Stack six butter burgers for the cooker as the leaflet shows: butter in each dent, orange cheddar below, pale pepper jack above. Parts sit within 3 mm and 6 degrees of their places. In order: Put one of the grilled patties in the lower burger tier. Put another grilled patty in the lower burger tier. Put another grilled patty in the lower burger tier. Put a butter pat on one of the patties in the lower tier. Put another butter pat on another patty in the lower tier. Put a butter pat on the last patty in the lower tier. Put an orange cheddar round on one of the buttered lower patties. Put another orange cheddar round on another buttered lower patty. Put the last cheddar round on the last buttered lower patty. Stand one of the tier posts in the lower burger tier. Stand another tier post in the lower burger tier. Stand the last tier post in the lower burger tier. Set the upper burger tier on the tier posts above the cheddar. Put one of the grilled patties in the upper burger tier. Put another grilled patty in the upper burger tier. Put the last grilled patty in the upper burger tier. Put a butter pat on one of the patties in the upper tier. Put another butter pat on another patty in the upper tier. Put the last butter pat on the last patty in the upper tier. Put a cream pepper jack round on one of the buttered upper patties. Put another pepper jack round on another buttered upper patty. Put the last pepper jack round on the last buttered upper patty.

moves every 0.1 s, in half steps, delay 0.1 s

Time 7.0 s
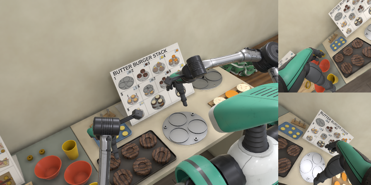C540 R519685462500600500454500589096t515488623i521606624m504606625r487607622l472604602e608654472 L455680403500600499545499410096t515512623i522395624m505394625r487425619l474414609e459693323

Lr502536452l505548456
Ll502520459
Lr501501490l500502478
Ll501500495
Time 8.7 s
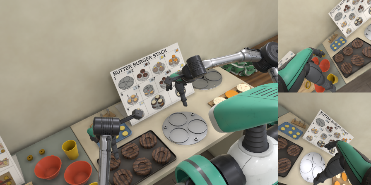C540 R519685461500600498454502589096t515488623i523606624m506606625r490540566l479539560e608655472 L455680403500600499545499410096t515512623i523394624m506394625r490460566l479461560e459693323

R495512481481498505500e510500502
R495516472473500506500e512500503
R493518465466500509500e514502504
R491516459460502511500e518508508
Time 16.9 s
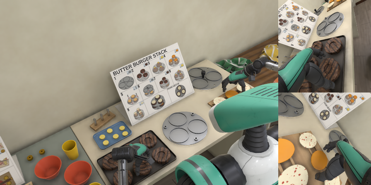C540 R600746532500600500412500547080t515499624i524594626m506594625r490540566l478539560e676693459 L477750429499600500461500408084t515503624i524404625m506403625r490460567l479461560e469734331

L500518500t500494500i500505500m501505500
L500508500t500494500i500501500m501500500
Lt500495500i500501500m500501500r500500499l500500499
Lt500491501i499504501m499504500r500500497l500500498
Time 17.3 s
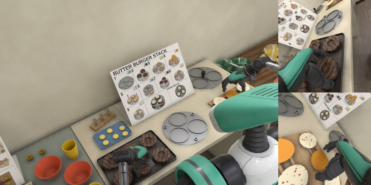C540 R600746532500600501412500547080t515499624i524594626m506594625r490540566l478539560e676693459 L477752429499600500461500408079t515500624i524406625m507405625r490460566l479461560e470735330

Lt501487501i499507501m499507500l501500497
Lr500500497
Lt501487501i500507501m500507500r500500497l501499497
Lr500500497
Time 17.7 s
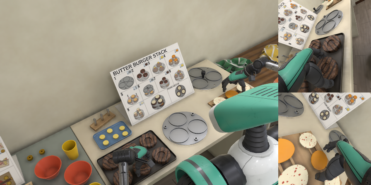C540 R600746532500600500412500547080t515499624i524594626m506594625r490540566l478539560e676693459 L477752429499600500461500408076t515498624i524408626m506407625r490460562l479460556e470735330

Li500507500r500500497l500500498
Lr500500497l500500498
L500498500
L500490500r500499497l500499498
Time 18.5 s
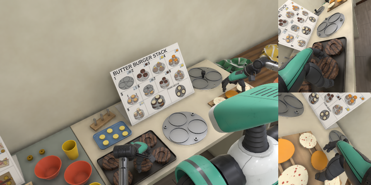C540 R600746532500600501412500547080t515499624i524594626m506594625r490540566l478539560e676693459 L480746434500600500462500408075t515498625i524409625m506408625r490459557l478459552e464731336

L558482583500494500500e466496594
L562490589503494499500r500499499e489520608
L564494590503494499500e505532615
L564494590503494499500e518532616
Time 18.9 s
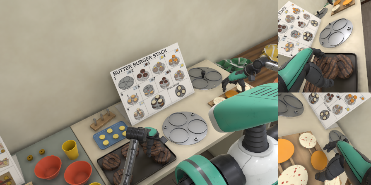C540 R600746532500600501412500547080t515499624i524594626m506594625r490540566l478539560e676693459 L492744451500600499466499406075t515498624i524408625m506407625r490458556l478459551e460733358

L564494590503494499500
L564494590502494501500
L565496588502494501500
L565494588503494499500
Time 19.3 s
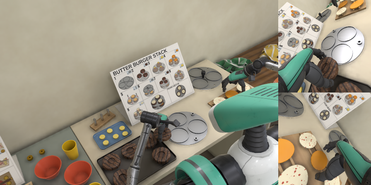C540 R600746532500600501412500547080t515499624i524594626m506594625r490540566l478539560e676693459 L506743473500600499471499404075t515498624i524408625m506407625r490458556l478459551e467736382

L565494588503494499500
L565496588502494501500
L562502585502494501500
L558512579503494499500
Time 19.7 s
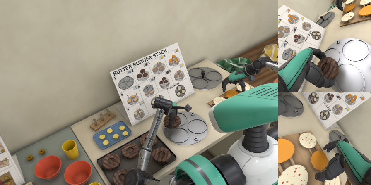C540 R600746532500600501412500547080t515499624i524594626m506594625r490540566l478539560e676693459 L518743489500600499475499403075t515498624i524408625m506407625r490458556l478459551e477735401

L544524560503496499500
L526532535503496499500
L512526514
L503512503
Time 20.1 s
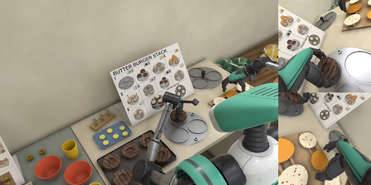C540 R600746532500600500412500547080t515499624i524594626m506594625r490540566l478539560e676693459 L524748498500600500477500403075t515498624i524408625m506407625r490458556l478459551e483735406

hold
hold
hold
L496504500
L494508499
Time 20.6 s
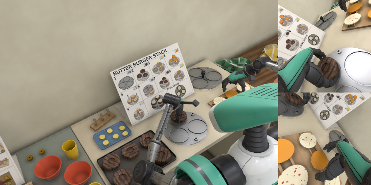C540 R600746532500600500412500547080t515499624i524594626m506594625r490540566l478539560e676693459 L523749498500600500477500403075t515498624i524408625m506407625r490458556l478459551e483735406

L494510499
L498510499
L500508500
L500506500
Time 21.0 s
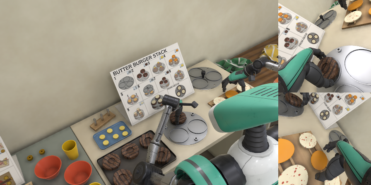C540 R600746532500600500412500547080t515499624i524594626m506594625r490540566l478539560e676693459 L523751498500600500477500403075t515498624i524408625m506407625r490458556l478459551e482736405

hold
hold
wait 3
L501496498
hold
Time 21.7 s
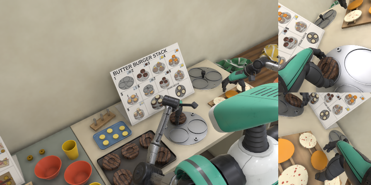C540 R600746532500600500412500547080t515499624i524594626m506594625r490540566l478539560e676693459 L523752498500600500477500403075t515498624i524408625m506407625r490458556l478459551e482736405

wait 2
Lt500494500i500503500m500503500
Lt500501500i500501500m500501500
Li500499500m500499500
Lt500501500i500498500m500498500
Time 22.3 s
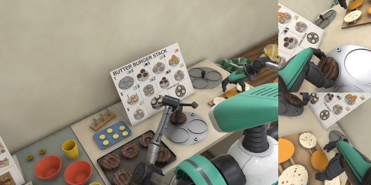C540 R600746532500600500412500547080t515499624i524594626m506594625r490540566l478539560e676693459 L523752498500600500477500403077t515500624i524408625m506407625r490458556l478459551e482736405

Lt500501500i500497500m500497500
L500496500t500503500i500497500m500496500
L500488500t500508500i500492500m500492500r500500503l500501502
L499478497m500494500r500501504l501502505
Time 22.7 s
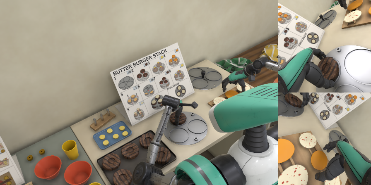C540 R600746532500600500412500547080t515499624i524594626m506594625r490540566l478539560e676693459 L523750498500600500477500403087t515504624i524403625m506402626r490458557l478459552e482736405

L488470488r500503504l500501504
L473470477500502500500r500501505
L447478460r500501505l500500502
L427488443500502500500
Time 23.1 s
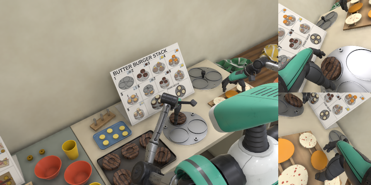C540 R600746532500600500412500547080t515499624i524594626m506594625r490540566l478539560e676693459 L517745493500600501476501403095t515508624i524398625m506399625r490460563l478460556e478735402

L415494433500504500500r500500502
L412496432r500500502l501500502
L412498432497504501500r500500501
L412498432497504501500
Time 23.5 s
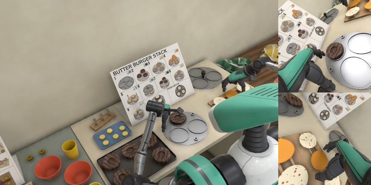C540 R600746532500600500412500547080t515499624i524594626m506594625r490540566l478539560e676693459 L501744481500600501475501403095t515508624i524398625m506399625r490460566l479460558e468736386

L412498432498504499500l500501501
L412498432498504499500
L412498430498504499500
L412500432500504500500
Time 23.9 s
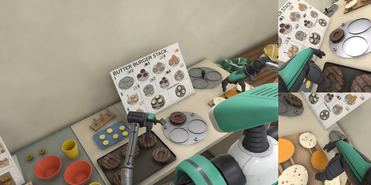C540 R600746532500600500412500547080t515499624i524594626m506594625r490540566l478539560e676693459 L483743466500600500472500404095t515508624i524398625m506399625r490460566l478461559e460732368

L417502434
L424506439497502501500
L443514456497502501500
L465520474
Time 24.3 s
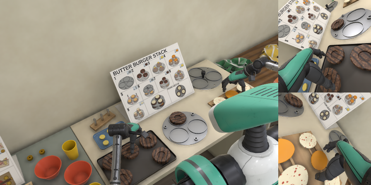C540 R600746532500600500412500547080t515499624i524594626m506594625r490540566l478539560e676693459 L466744453500600500470500405095t515508624i524398625m506399625r490460566l478461560e458728353

L486516487
hold
L500500500
hold
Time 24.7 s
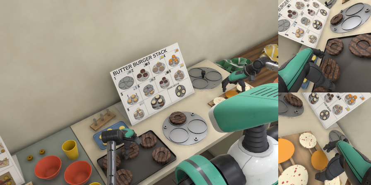C540 R600746532500600500412500547080t515499624i524594626m506594625r490540566l478539560e676693459 L463747451500600500469500405095t515508624i524398625m506399625r490460566l478461560e458728351

L500502500t500497500i499503500m500502500
L496510498t500495500i499506500m500505500
L492520499t500495500i500505500
L494526499t500495500i500505500m500505500
L498526499t500495500i500505500m500505500
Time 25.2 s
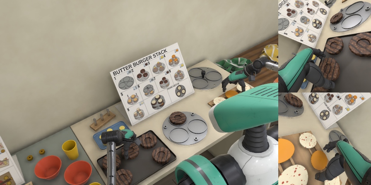C540 R600746532500600500412500547080t515499624i524594626m506594625r490540566l478539560e676693459 L462750451500600500469500405084t515503624i524404625m506403625r490460566l478461560e459728350

L500518500t500495500i500505500m500505500
Lt499500500i500501500m500505500
Lt500495501i500502501m500501500
Lt500490501i500504501m500502500r500499498l501499498
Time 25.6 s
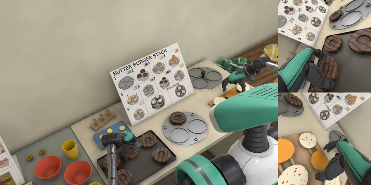C540 R600746532500600500412500547080t515499624i524594626m506594625r490540566l478539560e676693459 L462752451500600500469500405079t515501624i524407626m506407625r490460566l478461559e459729349

Lt501486501i500507501m500504500r500500497
Lr500500497l501499497
Lm500505500r500500497
Li499506500r500500497l500500498
Lr500500497l500500498
L500500500r500500497l500500498
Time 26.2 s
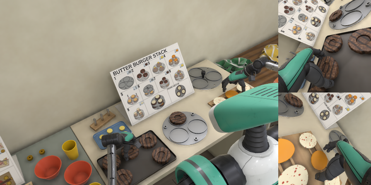C540 R600746532500600500412500547080t515499624i524594626m506594625r490540566l478539560e676693459 L462753451499600500469500405076t515499625i524408626m506408625r490460561l479460555e459729349

L500492500
L504482502r500499497l500499498
L518466508
L538458514500498500500
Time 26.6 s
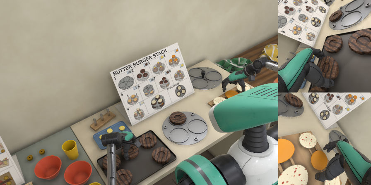C540 R600746532500600500412500547080t515499624i524594626m506594625r490540566l478539560e676693459 L463750451500600500469500405076t515498625i523408625m506408625r490459558l478459553e458728351

L568466525500496500500r500499499l500499498
L592482535500494500500
L603492539500494500500
L604496542501494498500r499499499
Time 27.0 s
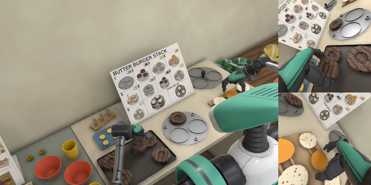C540 R600746532500600501412500547080t515499624i524594626m506594625r490540566l478539560e676693459 L478745457499600499472499404076t515498625i523408625m506407625r490458557l478458551e459731361

L605498540501494498500
L605500538502494501500
L605500538502494501500
L605498540501494498500
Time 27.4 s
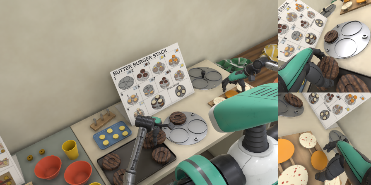C540 R600746532500600501412500547080t515499624i524594626m506594625r490540566l478539560e676693459 L503745467499600500477500403076t515498625i523408625m506407625r490458556l478458551e465737376

L603498539501494498500
L603500539500496500500
L605500538500496500500
L604500538502494501500
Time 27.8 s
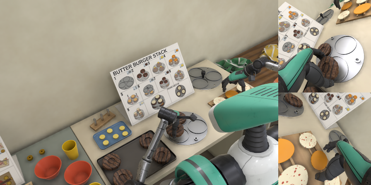C540 R600746532500600501412500547080t515499624i524594626m506594625r490540566l478539560e676693459 L522745474500600499481499402076t515498625i523408625m506407625r490458556l478458551e475739394

L600504536502494501500
L591510532501494498500
L562520522
L534526512502498501500
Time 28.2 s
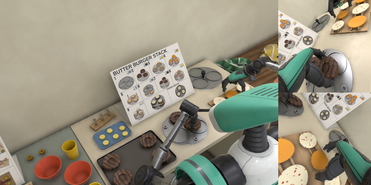C540 R600746532500600500412500547080t515499624i524594626m506594625r490540566l478539560e676693459 L542747482500600499485499401076t515498625i523408625m506407625r490458556l478458551e487740405

L512520503
hold
L500500500501500498500
L500498500
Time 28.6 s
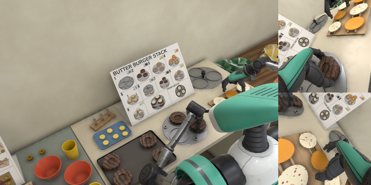C540 R600746532500600500412500547080t515499624i524594626m506594625r490540566l478539560e676693459 L545750483500600500486500401076t515498625i523408625m506407625r490458556l478458551e488741405

L500500500t501492500i500504500m500503500
L499504502t500497500i500501500m500501500
L498506504t500501500i500499500m500499500
L499504502t500501500i500499500m500499500
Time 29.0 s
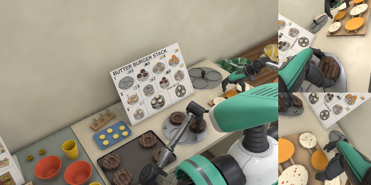C540 R600746532500600500412500547080t515499624i524594626m506594625r490540566l478539560e676693459 L545751483500600500486500401077t515499624i524407625m506407625r490458556l478458551e488741405

L500500500t500502500i500498500m500498500
Lt500503500i500497500m500497500
L500496500t500506500i500494500m500494500r500501501l500501501
L500488500t500506500i500496501m500493500r501503503
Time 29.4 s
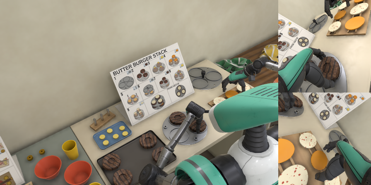C540 R600746532500600500412500547080t515499624i524594626m506594625r490540566l478539560e676693459 L545751483500600500486500401085t515503625i524403625m506403625r490458556l478458551e488741405

L499478497i500495500r500501506l501502505
L487470490t500502500m500498500r500501505l501501504
L470470479499502502500
L446478459499504502500r500500502l500501504
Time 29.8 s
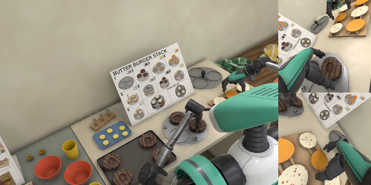C540 R600746532500600500412500547080t515499624i524594626m506594625r490540566l478539560e676693459 L540745480499600500485500401095t515508624i524398625m506398625r490460562l478460555e486740405

L424488444500504500500r500500502l500501504
L413494435500504500500r500500502
L409498433498506499500r500500502
L409500433498506499500r500500502
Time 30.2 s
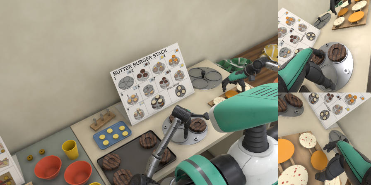C540 R600746532500600500412500547080t515499624i524594626m506594625r490540566l478539560e676693459 L525744468500600501482500402095t515508624i524398625m506398625r490460564l478461559e474741389

L409500433
L409498433500504500500
L409498433498506499500
L407500432
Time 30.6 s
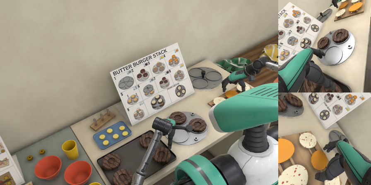C540 R600746532500600500412500547080t515499624i524594626m506594625r490540566l478539560e676693459 L506744454500600501478501402095t515508624i524398625m506398625r490460566l478461559e463737366

L407500432498504499500
L409500433500506500500
L409498433499506502500e496446387
L411498434e516476407
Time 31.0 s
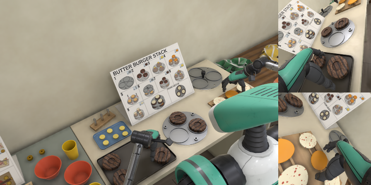C540 R600746532500600500412500547080t515499624i524594626m506594625r490540566l478539560e676693459 L484743438500600501474501403095t515508624i524398625m506398625r490460566l478461559e459726341

L411498434497504501500e534512430
L410500431498504499500
L408502430498504499500
L412506432497504501500
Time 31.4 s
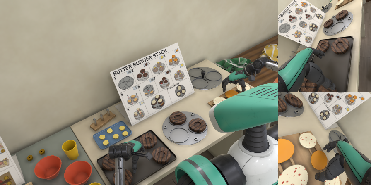C540 R600746532500600500412500547080t515499624i524594626m506594625r490540566l478539560e676693459 L468743426501600501471501404095t515508624i524398625m506398625r490460566l478461559e468731328

L420508438497504501500
L441516455
L463522474
L484518487
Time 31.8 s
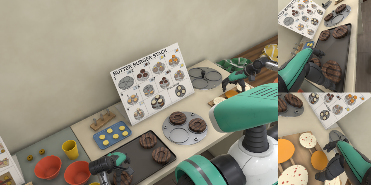C540 R600746532500600500412500547080t515499624i524594626m506594625r490540566l478539560e676693459 L455746416500600501469501405095t515508624i524398625m506398625r490460566l478461559e473734325

hold
hold
hold
L502512505t500496500i500505500m500505500
L502524510
